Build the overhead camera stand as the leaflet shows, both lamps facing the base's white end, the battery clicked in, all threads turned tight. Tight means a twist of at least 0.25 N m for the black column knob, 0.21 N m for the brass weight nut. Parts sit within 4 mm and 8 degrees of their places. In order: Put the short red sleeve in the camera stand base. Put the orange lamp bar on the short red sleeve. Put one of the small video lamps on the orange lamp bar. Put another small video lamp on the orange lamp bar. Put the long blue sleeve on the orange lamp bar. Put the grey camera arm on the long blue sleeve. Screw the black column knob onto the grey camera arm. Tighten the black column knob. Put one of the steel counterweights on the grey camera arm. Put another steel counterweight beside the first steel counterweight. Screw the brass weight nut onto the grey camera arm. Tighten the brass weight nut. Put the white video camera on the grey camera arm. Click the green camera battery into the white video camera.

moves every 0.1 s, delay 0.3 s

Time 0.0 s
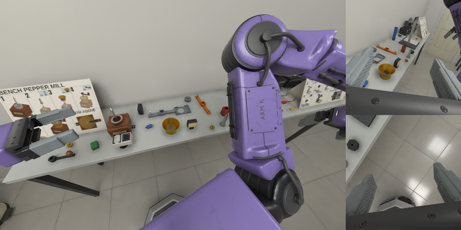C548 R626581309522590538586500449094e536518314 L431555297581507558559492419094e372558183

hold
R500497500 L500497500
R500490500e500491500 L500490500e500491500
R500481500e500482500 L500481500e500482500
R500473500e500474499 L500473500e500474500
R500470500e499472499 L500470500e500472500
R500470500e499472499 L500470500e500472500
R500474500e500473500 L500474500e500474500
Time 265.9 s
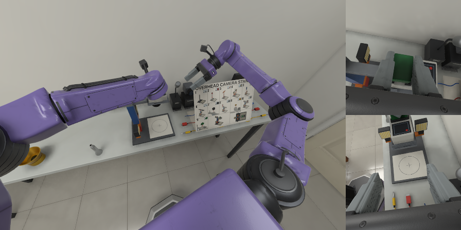C548 R516580377425563480474500597073e598569318 L470582368480563575597500526031e424535267

hold
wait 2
L500503500
L500506500
L500509500
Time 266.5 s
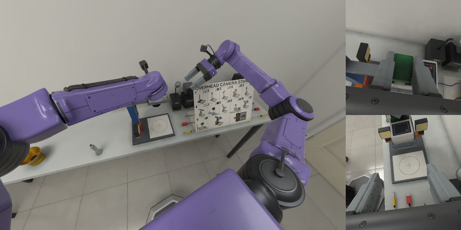C548 R516580377425563480474500597073e598569318 L470583368480563575597500526031e424535267

L500512500
hold
hold
hold
L500507500
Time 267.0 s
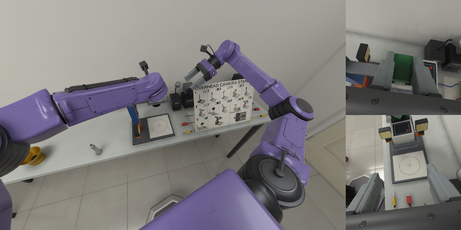C548 R516579377425563480474500597073e598569319 L470583369480562576597500526031e424535268

L500503500
L500499500
L500495500
hold
hold
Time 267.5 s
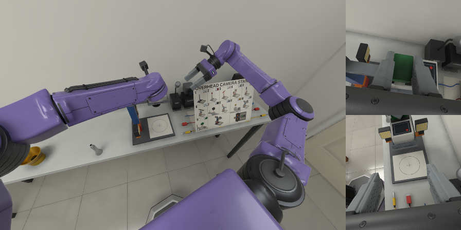C548 R516580377425563480474500597073e598569318 L470583369480562576597500526031e424535267

L500496499
hold
hold
hold
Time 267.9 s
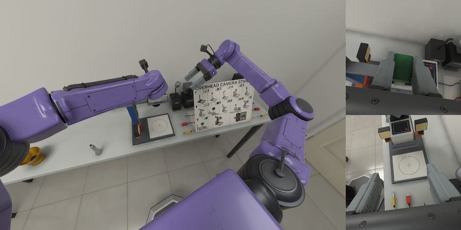C548 R516580377425563480474500597073e598569318 L470582368480563575597500526031e424535267

L500501500
L499503500e501499500
L499504500e501499500
hold
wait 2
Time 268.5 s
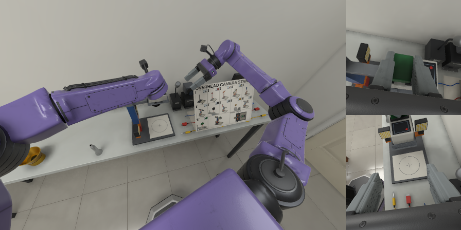C548 R516580377425563480474500597073e598569318 L470583368480563575597500526031e424535267

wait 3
L500501500
hold
hold
L500501500500500500519
hold
hold
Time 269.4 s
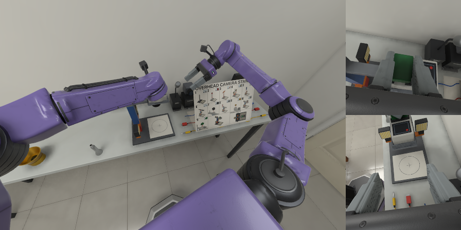C548 R516580377425563480474500597073e598569318 L470583369480563575597500526031e424535267

hold
L500497496
L502491489
L505483480
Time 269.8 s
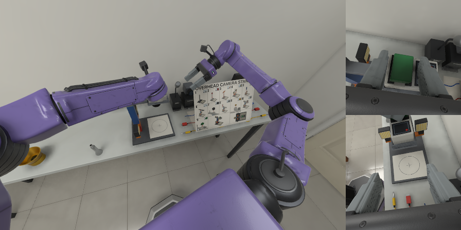C548 R516580377425563480474500597073e598569318 L470583369480563575597500526050e424535267

L507474472
L509465467
L508456467
L508451468
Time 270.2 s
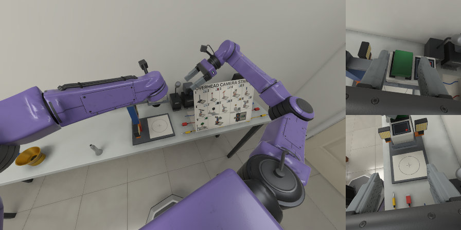C548 R516580377425563480474500597073e598569318 L471580364480563575597500526050e423532265

L507448470
L507452473
L506461478
L504474485
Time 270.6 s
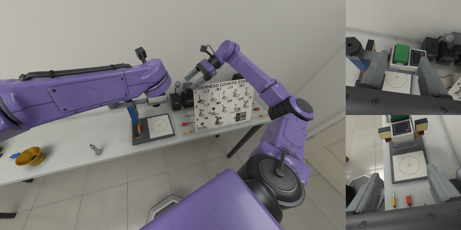C548 R516580377425563480474500597073e598569318 L474565354480562576597500525050e421524258

L502486492
hold
hold
hold
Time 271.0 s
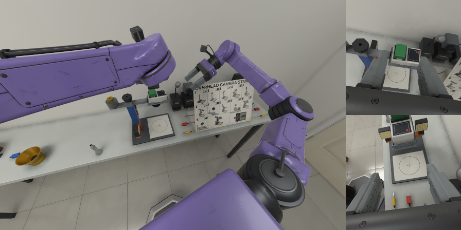C548 R516580377425563480474500597073e598569318 L475553347480563575597500526050e421518253

hold
hold
hold
hold
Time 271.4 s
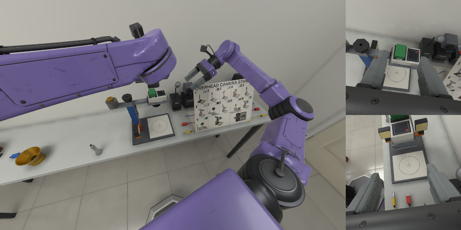C548 R516580377425563480474500597073e598569318 L476552346480563575597500526050e421517252

hold
hold
hold
hold
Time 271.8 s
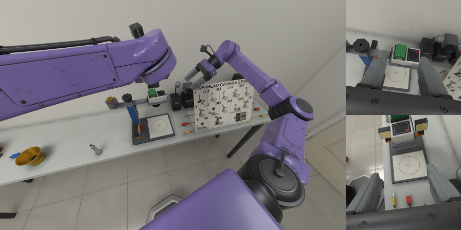C548 R516580377425563480474500597073e598569318 L476552346480563575597500526050e421517252

done
